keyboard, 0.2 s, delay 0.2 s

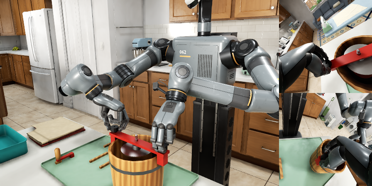R -101 341 796, 1 100 0, 100 -1 -8, 28, tips 18 24 124, 26 69 125, 6 68 125, -13 40 67. L 62 339 643, 0 100 2, 49 -2 87, 26, tips 16 -25 124, 26 -69 125, 6 -67 124, -13 -40 66. Camera 576, -1 26 97, 100 3 0

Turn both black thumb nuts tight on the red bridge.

R> f1 e23 x19 middle 0 -2 0 ring 0 0 -2 L> d1 e23 x18 ring 0 0 -2
